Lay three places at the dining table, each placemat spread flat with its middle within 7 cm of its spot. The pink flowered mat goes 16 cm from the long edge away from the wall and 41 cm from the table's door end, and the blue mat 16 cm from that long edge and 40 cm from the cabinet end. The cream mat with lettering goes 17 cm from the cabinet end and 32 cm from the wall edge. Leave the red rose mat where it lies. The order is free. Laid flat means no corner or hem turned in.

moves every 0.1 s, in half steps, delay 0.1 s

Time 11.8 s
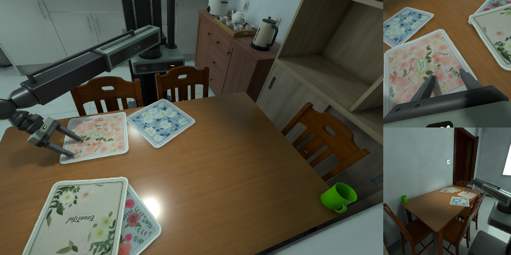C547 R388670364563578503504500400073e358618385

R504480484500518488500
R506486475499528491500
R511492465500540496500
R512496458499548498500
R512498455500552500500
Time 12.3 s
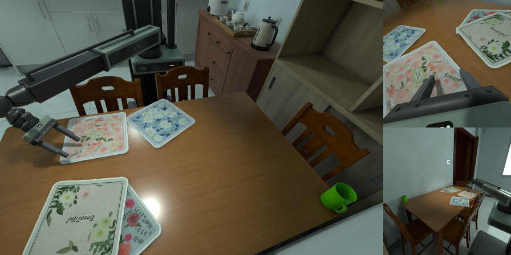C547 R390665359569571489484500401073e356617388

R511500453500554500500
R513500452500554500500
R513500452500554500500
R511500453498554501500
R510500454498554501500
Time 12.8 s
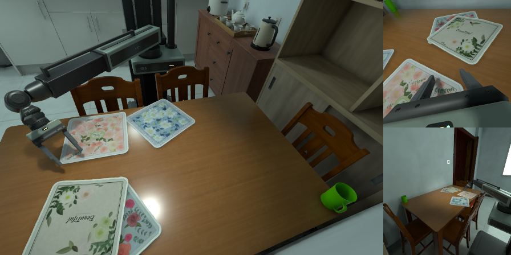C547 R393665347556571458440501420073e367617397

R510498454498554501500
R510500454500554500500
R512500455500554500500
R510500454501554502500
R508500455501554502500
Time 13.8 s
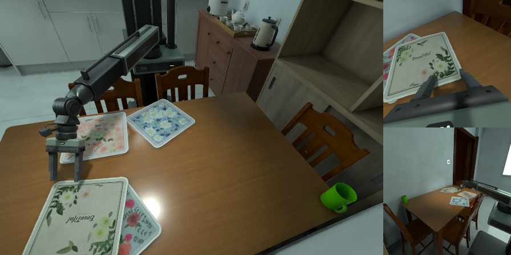C547 R398666323496572430400500505073e406617394

R508500467500544500500
R505498474500536500500
R503498482500526500500
R503498489500516500500
hold
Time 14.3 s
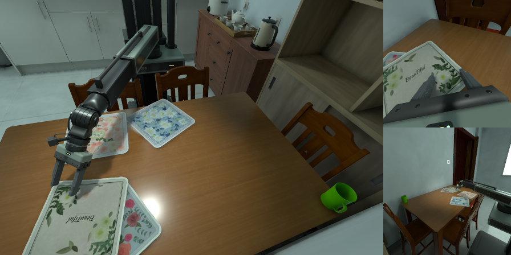C547 R400665314471571436409500541073e422617382

R500498500500502500500
hold
hold
R500514496507500496500
R497526495515500493500
R499528498516500492500
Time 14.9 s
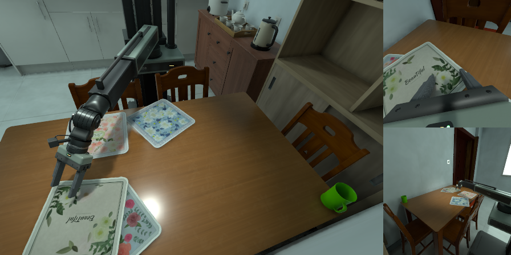C547 R400666314470573438410500544073e423617380

R501522506515500493500
R503518517511500495500
R508514528510500497497
R517514543510502497490
R526516554509502495490
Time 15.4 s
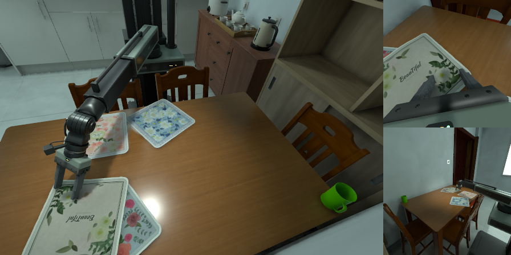C547 R400671316473580446410499543073e422617376

R538516563507500496507
R552516569507498496500
R570516572
R584516568509498495500
R598514562509496495500
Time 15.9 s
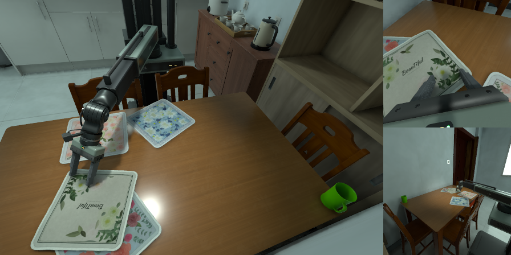C547 R409671329473580446410499543072e430617390

R606514555507494496500
R475502482500500500500
hold
R453506473
R498502497500500500500
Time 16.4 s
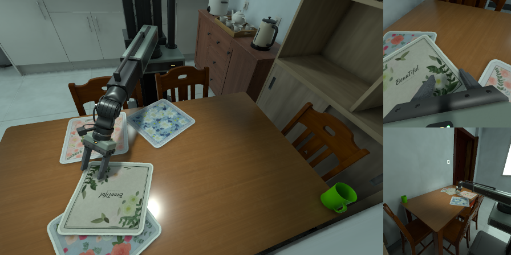C547 R415670334473579445410499543072e435618395

hold
R498500497497500499500
R496494498495500499500
R499486498488500500500
R507478500485502502500
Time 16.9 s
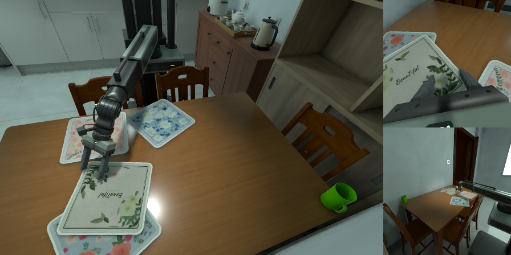C547 R415670334472578444410498543072e435618396

R524476502485504507503
R542480500490510506500
R562488498493514504505
R582494497497518502500
R594498497498520501507
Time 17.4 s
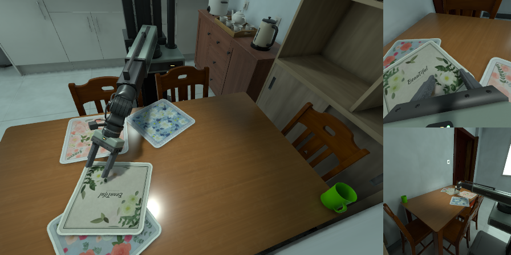C547 R424665334466571439413500549072e446618400

R601500497500522500500
R594500497500520500500
R580500496500516500500
R562500498500512500500
R541500498500508500500
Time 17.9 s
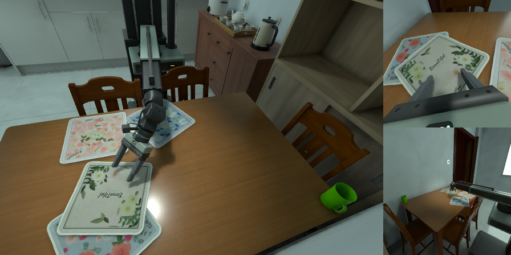C547 R447665333455571446423500564079e473617394

R523500500500506500500
hold
hold
hold
hold
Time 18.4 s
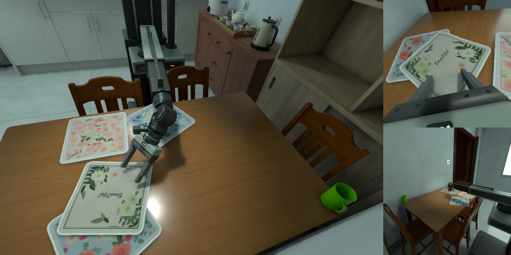C547 R454665333452571448426500567079e480617392

R497514499506500494500
R496526498512500488500
R501528497513498487500
R507522500513498490500
R518518503509500492500
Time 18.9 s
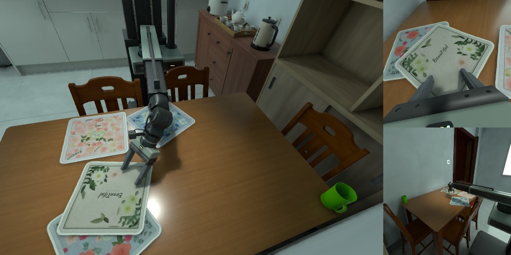C547 R454670332458578453426500567079e477617389

R531514505505500492500
R546512507503498493500
R559512509504498495500
R577512512
R590512513
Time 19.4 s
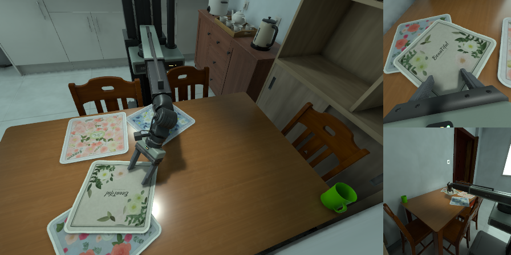C547 R461671334459580455426500567079e481618387

R600512514504496495500
R608512516
R613512520
R614512522
R614512522506496494500
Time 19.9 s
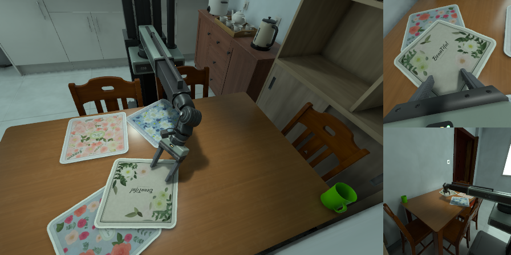C547 R484671338459579455425500567079e500618391

R614512522506494494500
R615512524
R613512525
R613512527504496495500
R613512527
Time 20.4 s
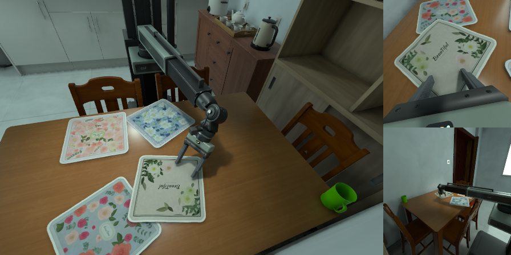C547 R509671344461580455425500566079e522617395

R612512530
R612512530504496495500
R611512533504494495500
R611512533
R611512536504494495500
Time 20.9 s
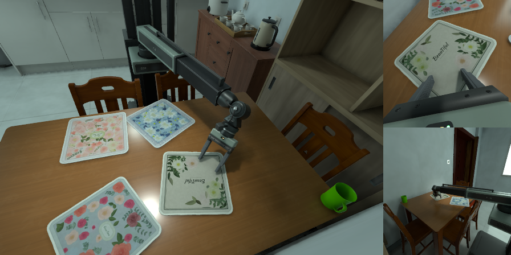C547 R534671351461580454424500564079e544617401

R609512537504492495500
R611512540504490495500
R609512541504490495500
R609512544504488495500
R607512545504488495500
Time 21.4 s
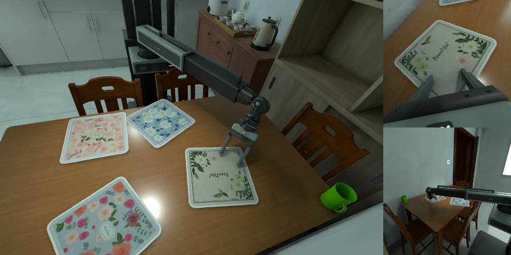C547 R559671360464580452420500561079e565617409

R608512547504486495500
R607512549504484495500
R606512550505484497500
R603512554505484497500
R603512557504482495500
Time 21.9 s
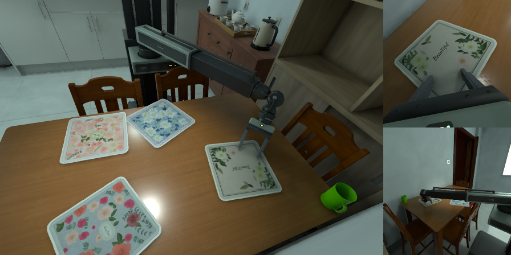C547 R583671371469580449414500552079e583617420

R602512560505480497500
R600512561505480497500
R598512562505482497500
R590512560505482497500
R578512551505484497500
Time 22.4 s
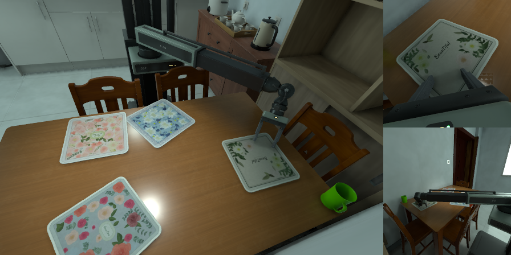C547 R605671384476580445408500540079e599617434

R560512541505488497500
R543512528505492497500
R529512517
R519512512
hold
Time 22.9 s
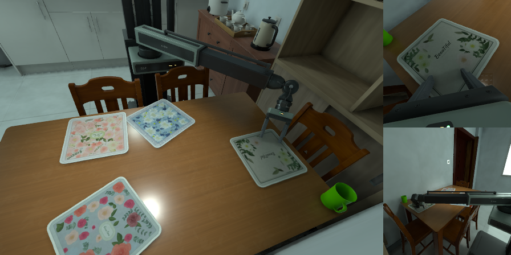C547 R613671390480580444406500534079e607617442

hold
R514500508497496502500
R512488509489498505500
R499478505484500505500
R482474504484502505500
R461480505489504505500
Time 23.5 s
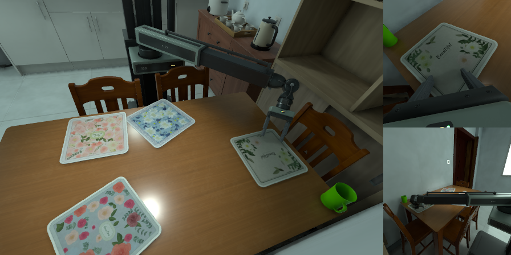C547 R615668392478576438406500534079e608618446

R440486506492506502500
R415492507496508500500
R400496509498510501500
R391498510499512503500
R389500509501514502500
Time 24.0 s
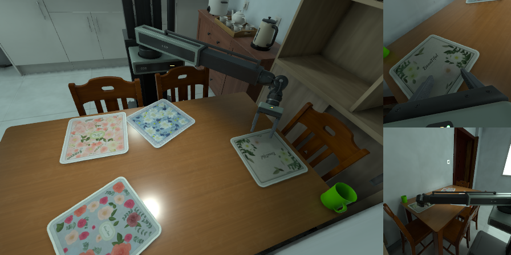C547 R597665393473571435408501539079e594617451

R389500509500514500500
R389500509500514500500
R389498509500514500500
R389500509501514502500
R390500511501512502500
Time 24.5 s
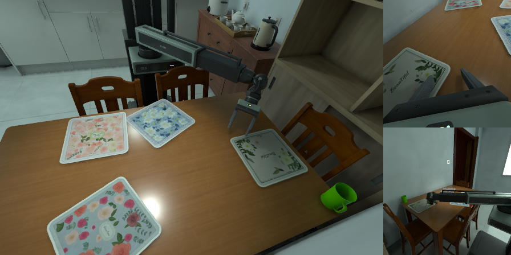C547 R568665396465571439413501550079e571617452

R390500511500512500500
R389498509498514501500
R389498509499514503500
R389500509501514502500
R390500511500512500500
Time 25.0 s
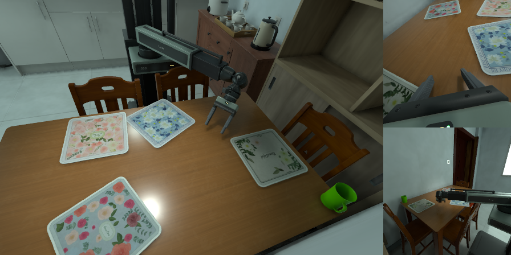C547 R538665399458571443420500559079e547617454

R390500511500512500500
R390498511499514503500
R389498509499514503500
R389498509500514500500
R391500510500512500500
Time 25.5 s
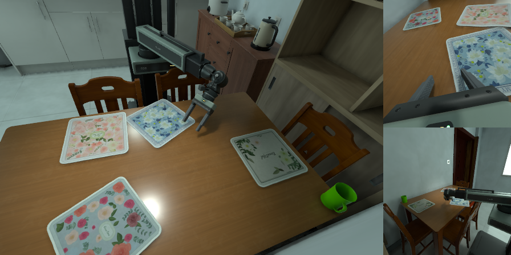C547 R509665402452571448427500568079e524617455

R397500511501512502500
R412498509501510502500
R429498506498510501500
R451498504
R469498503501504502500
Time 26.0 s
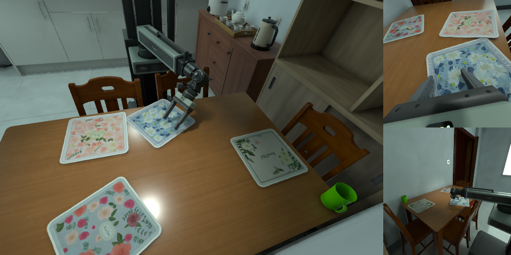C547 R484665404448571453434500575079e505617456

R487500501501502502500
hold
hold
R497512499506500494500
R495526499509500488500
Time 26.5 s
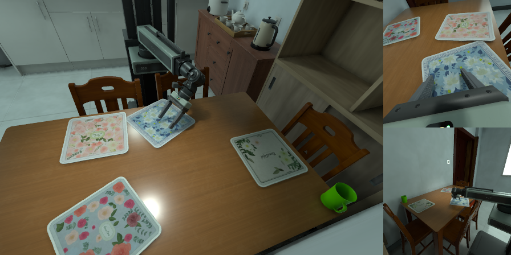C547 R480665404447571454435500576079e502617456

R499528498511500487500
R505524501510500489500
R516518504508504490500
R529514508506508491500
R546512510505512492500
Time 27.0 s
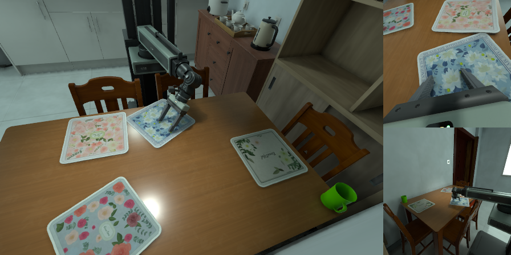C547 R480671404453579461436500577079e499618452

R559512513504516495500
R573512516504522495500
R584512519503526493500
R596512519503528493500
R606512520503528493500
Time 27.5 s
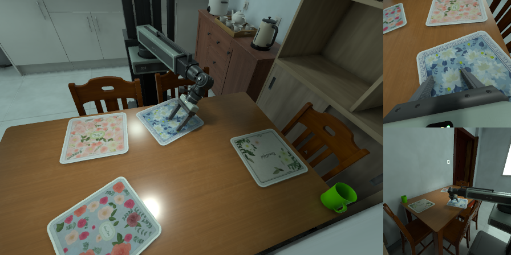C547 R492671408448580470450500587079e513617448

R612512519503528493500
R611512517503524493500
R604512514503516493500
R593512511501510495500
R570512507
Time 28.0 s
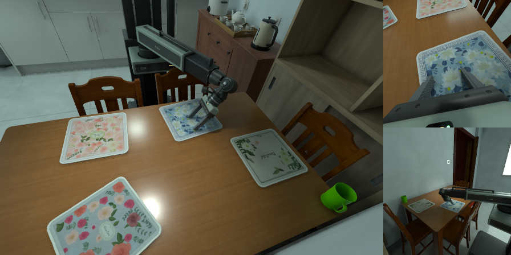C547 R517671412443580482471500596079e539617442

R549512503501502495500
R529512501
hold
hold
R511508498501498497500
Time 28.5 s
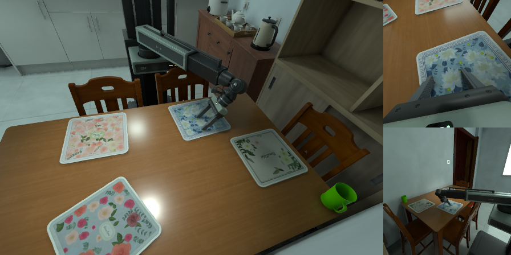C547 R525671413442580484474500596079e547617441

R507500496499496503531
R500486493497492511500
R488468488494490520500
R480448486490488530500
R477434481487484536500
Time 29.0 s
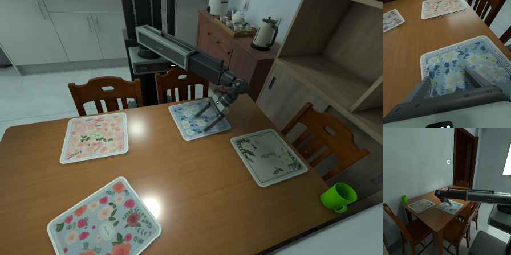C547 R525668411437575479469500595110e549618443

R474424481483484538500
R477422481483484538500
R483436487485488530500
R489454493491492520500
R493476497495496510500
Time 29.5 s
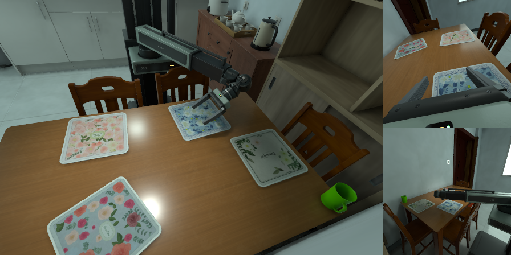C547 R519651407422549462457500590110e553617449

R499490498
hold
R500498500
hold
hold
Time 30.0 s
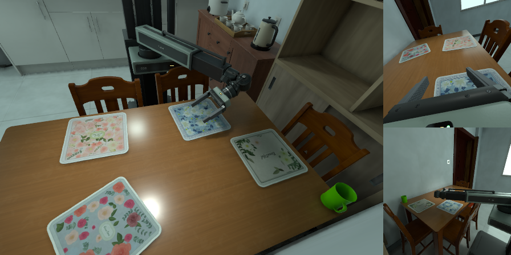C547 R519648407420545460455500589110e553617450

hold
hold
hold
hold
